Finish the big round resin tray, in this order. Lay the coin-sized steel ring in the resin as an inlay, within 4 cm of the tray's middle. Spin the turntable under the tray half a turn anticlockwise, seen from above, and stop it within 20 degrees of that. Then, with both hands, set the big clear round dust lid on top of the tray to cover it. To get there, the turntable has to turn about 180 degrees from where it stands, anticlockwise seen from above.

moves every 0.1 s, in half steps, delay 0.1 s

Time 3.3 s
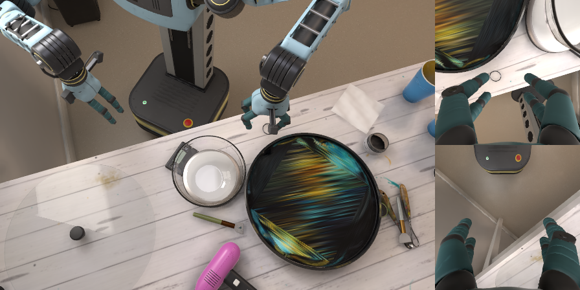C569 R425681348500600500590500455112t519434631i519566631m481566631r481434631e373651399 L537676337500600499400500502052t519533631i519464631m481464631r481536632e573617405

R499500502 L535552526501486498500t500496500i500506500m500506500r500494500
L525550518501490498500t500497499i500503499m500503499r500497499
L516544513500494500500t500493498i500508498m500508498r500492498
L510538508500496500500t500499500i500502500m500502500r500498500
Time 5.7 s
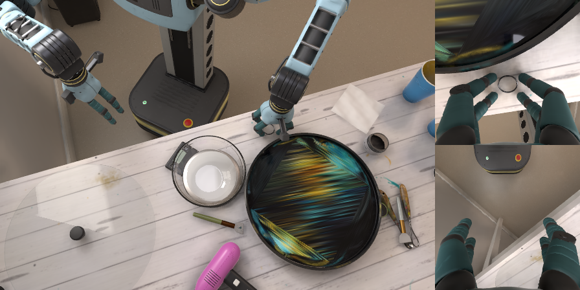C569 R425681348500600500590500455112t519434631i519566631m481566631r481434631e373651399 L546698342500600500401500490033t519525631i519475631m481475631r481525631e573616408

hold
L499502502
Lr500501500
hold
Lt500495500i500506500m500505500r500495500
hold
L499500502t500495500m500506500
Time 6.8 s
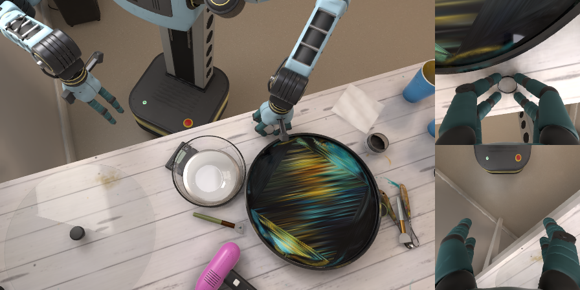C569 R425681348500600500590500455112t519434631i519566631m481566631r481434631e373651399 L546699342500600500401500490017t519517631i519484631m481482631r481518631e573616408

Lt500495500i500506500m500506500r500495500
Lt500495500i500506500m500506500r500495500
L499500502t500495500i500506500m500506500r500495500
Lt500494500i500506500m500506500r500495500
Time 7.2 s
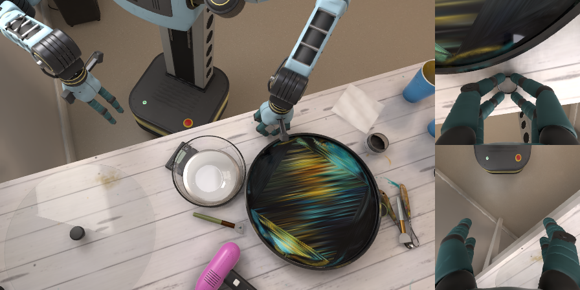C569 R425681348500600500590500455112t519434631i519566631m481566631r481434631e373651399 L546699342500600500401500490006t519512631i519489632m481488631r481513631e573616408

L499502502t500494500i500506500m500506500r500495500
Lt500498499i500505499m500507499r500494499
L499502504500498500500t500497498i500505498m500505498r500496498
Lt500493496i500510495m500509495r500492496
Li500511495m500510495r500490496
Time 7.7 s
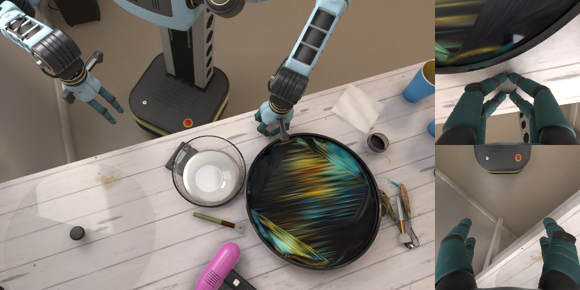C569 R424681348500600500589500455112t519434631i519566631m481566631r481434631e373651399 L546699342500600500401500489001t519510632i519492632m481490632r481511632e573616408

L499500502r500490496
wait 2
L499484504500502500500
L499464502
L502436494500506500500
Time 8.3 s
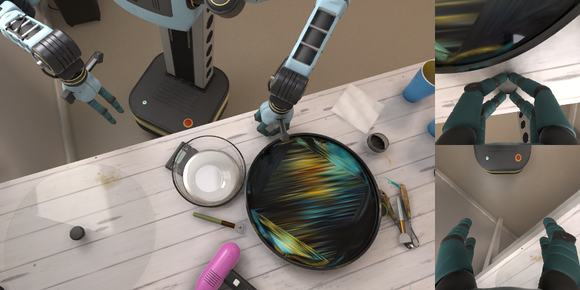C569 R425681348500600500590500455112t519434631i519566631m481566631r481434631e373651399 L546698342500600500401500489001t519509631i519492632m481490632r481511632e573616408

L507416481500510500500
L521408452500520500500
L536412419500528500500
L547436392502536501500
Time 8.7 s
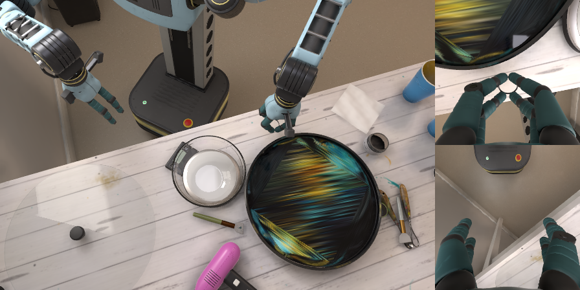C569 R424681348500600500589500455112t519434631i519566631m481566631r481434631e373651399 L547685338501600500400500495000t520509631i519493632m481491632r481511632e573616409

L554464377500538500500
L554492377500538500500
L551510385498536499500
L544522397498532499500
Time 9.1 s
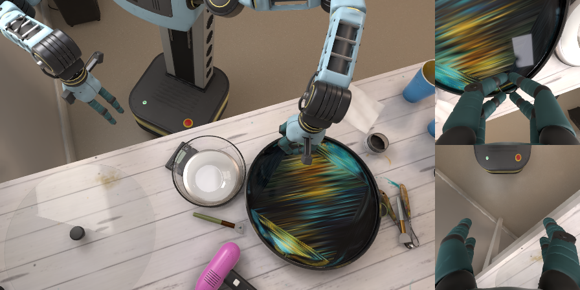C569 R425681348500600500590500455112t519434631i519566631m481566631r481434631e373651399 L556677317499600501402499518000t520509631i519493632m481490632r481511632e574623392

L540530408496528499500
L534536423496524499500
L529540436497520497500
L521542452499516497500
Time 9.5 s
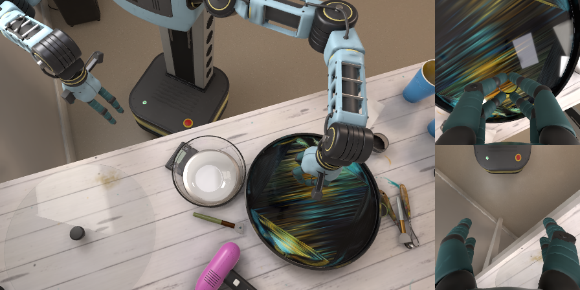C569 R425681348500600500590500455112t519434631i519566631m481566631r481434631e373651399 L564681300498600501407498536000t520509631i519493632m481490632r481511632e570636375

L516540465499512497500
L509534478
L505526487499504497500
L501516496
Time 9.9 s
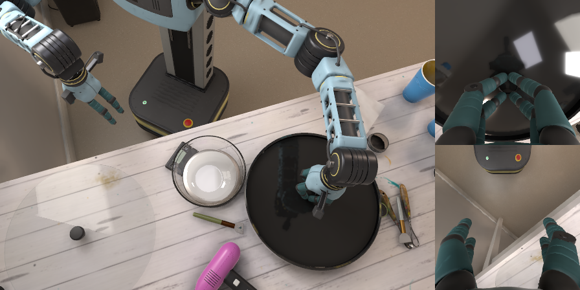C569 R425681348500600500590500455112t519434631i519566631m481566631r481434631e373651399 L568688292499600501410499543000t520509631i519493632m481490632r481511632e566647367

hold
hold
L499500502498500499500
hold
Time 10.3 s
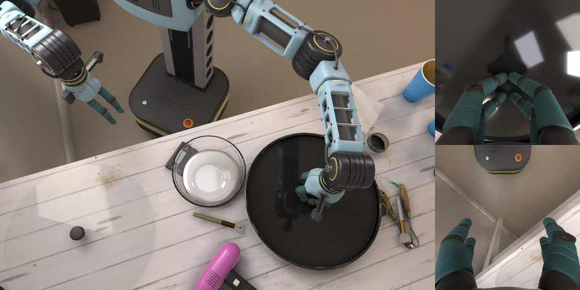C569 R424681348500600500589500455112t519434631i519566631m481566631r481434631e373651399 L568690291500600500410499544000t520509631i519493632m481490632r481511632e565648367

hold
L500498504i500509496
L502496505501500498500t499497498i500505497m500506497r500494497
L504484506501498498500t499504500i500496499m500498499r500501499
L509470506501496498500t499508500i500491499m500493499r500506499
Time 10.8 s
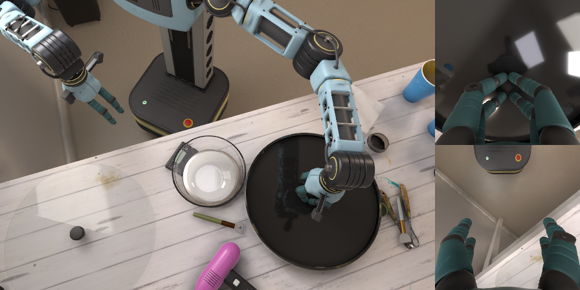C569 R425681348500600500589500455112t519434631i519566631m481566631r481434631e373651399 L568690291500600500410500544000t520509631i519493631m481490631r481511631e565647367

L525452508500488496500t499509501i500489500m500492500r500507500
L546442514502476490500t499507500i500491500m500493500r500506500
L576442519502462484500t500503500i500496500r500503500
L602452525502448477500
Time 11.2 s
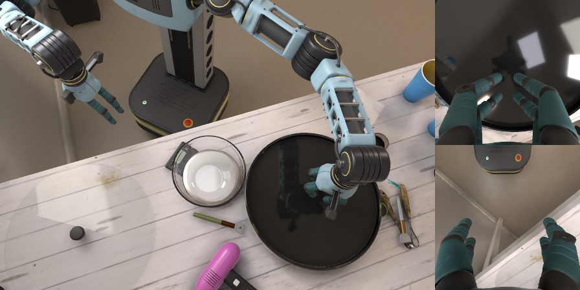C569 R425681348500600500590500455112t519434631i519566631m481566631r481434631e373651399 L574682292504600501406503535019t519518631i519483631m481483631r481517631e565647366

L619472529499440474500
L623492531498438471500t500499500
L613510529496444473500
L598526525495452474500
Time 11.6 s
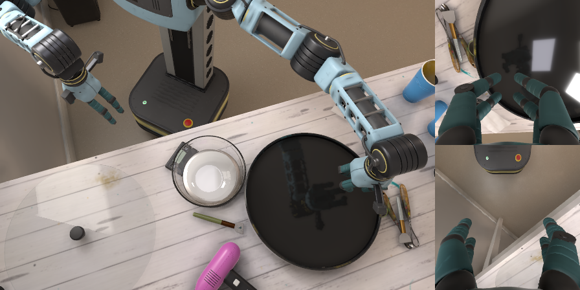C569 R425681348500600500590500455112t519434631i519566631m481566631r481434631e373651399 L596677297517598504401517500019t519518631i519482631m481482631r481518631e564646365

L576538519495464479500
L557546514498474484500
L533544509497484490500
L517538507498492493500
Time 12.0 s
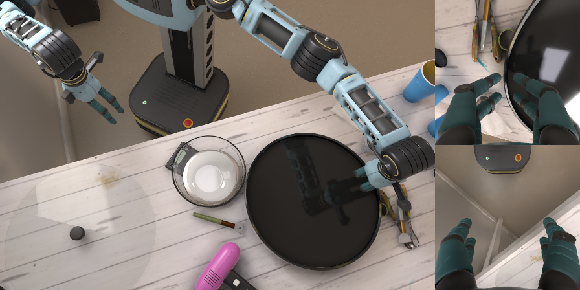C569 R425681348500600500590500455112t519434631i519566631m481566631r481434631e373651400 L609685300526596507406527478019t519517631i519482631m481482631r481518631e564646365

L505522504
hold
L499500504
hold
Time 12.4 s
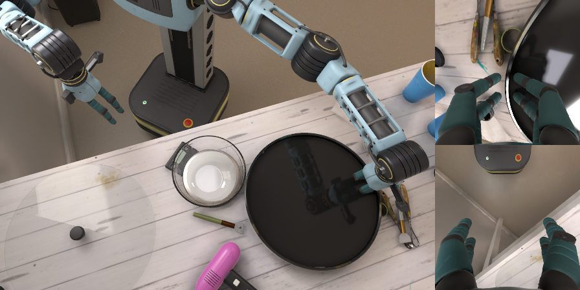C569 R425681348500600500590500455112t519434631i519566631m481566631r481434631e373651400 L610689300528596508407529476019t519517631i519482631m481482631r481518631e564647365

hold
hold
hold
hold
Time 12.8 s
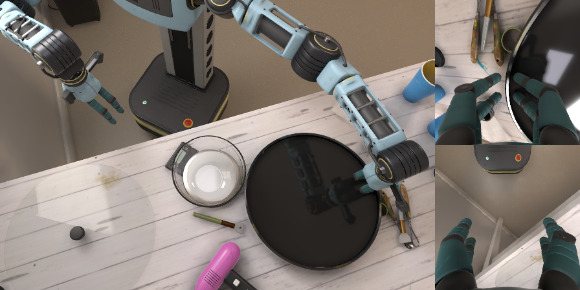C569 R425681348500600500590500455112t519434631i519566631m481566631r481434631e373651399 L611689300528596507407529476019t519517631i519482631m481482631r481518631e564647366

L498498506
hold
hold
hold
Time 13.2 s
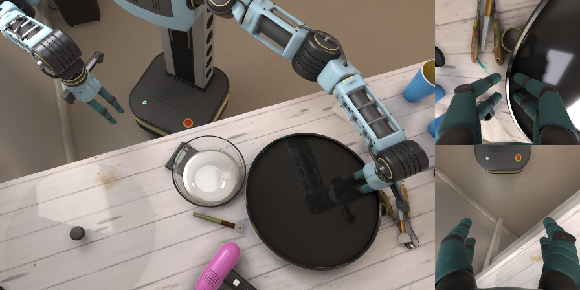C569 R425681348500600500590500455112t519434631i519566631m481566631r481434631e373651399 L610689300528596508407529476019t519517631i519482631m481482631r481518631e565647366

L496498505t500495500i500505500m500504500r500495500
hold
L497498507t500495500m500504500
L498498510t500495500i500505500m500504500r500495500
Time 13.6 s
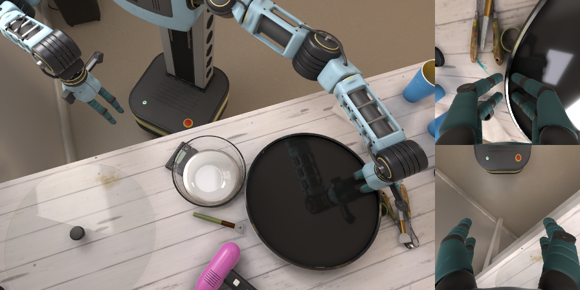C569 R425681348500600500589500455112t519434631i519566631m481566631r481434631e373651399 L610689300528596507407529476011t519513631i519486631m481485631r481514631e565646366

L496498516497492501500t500495500i500505500m500504500r500495500
L492498527497484501500t500495500m500504500
L485498544499472502500t500501500i500505500m500504500r500495500
L477498560499462504500i500499500m500504500r500501500
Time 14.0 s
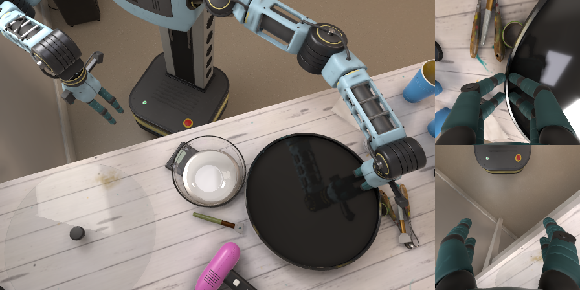C569 R424681348500600500589500455112t519434631i519566631m481566631r481434631e373651400 L609689303528596508409529470003t519509632i519489631m481489631r481510631e567644369

L465498574498448506500i500500499m500505500r500501500
L452500584498436506500t500494498i500506497m500505498r500494497
L439500586497430507500t500490497i500513495m500510495r500487495
L430500580497428507500t500487495i500517492m500515492r500482492e511454560
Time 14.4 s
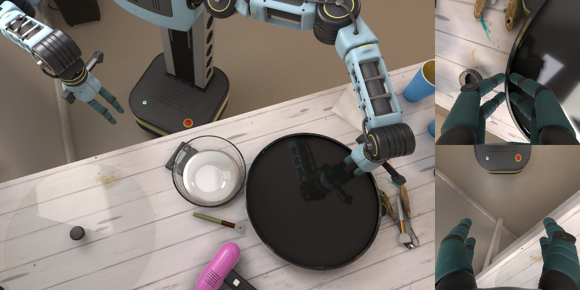C569 R425681348500600500590500455112t519434631i519566631m481566631r481434631e373651399 L603689316523596515423527442002t519509631i519490631m481491631r481510631e572631380

L423500571497428507500m500516492e509468555
L418500562495428507500
L411502553496430505500
L405502545496430505500i500515493
